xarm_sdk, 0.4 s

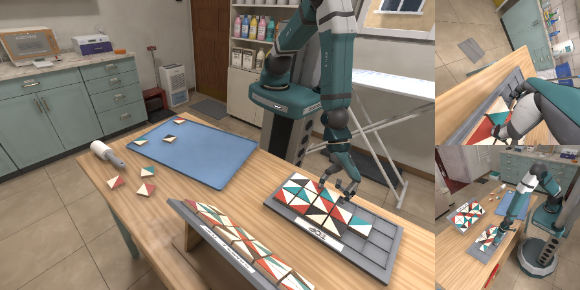R 286 465 40, 42 -8 -90, -16 97 -16, 38, tips 15 10 124, 15 83 126, 6 43 72. Base. Camera 853 616 554, -48 -66 -58, -80 60 -1
arm.set_servo_cartesian([286.4, 465.5, 39.7, -170.2, 23.5, -166.8])
arm.set_gripper_position(335)
arm.move_thumb(15.1, 10.2, 124.5)
arm.move_index(14.9, 83.3, 125.7)
arm.move_middle(6.4, 42.9, 71.9)
base.move(0.0, 0.0, 0.0)

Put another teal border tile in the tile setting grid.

arm.set_servo_cartesian([302.5, 432.4, 71.5, -170.8, 19.9, -175.9])
arm.set_gripper_position(350)
arm.move_thumb(15.1, 9.9, 124.5)
arm.move_index(14.9, 84.3, 125.8)
arm.move_middle(6.4, 43.7, 73.9)
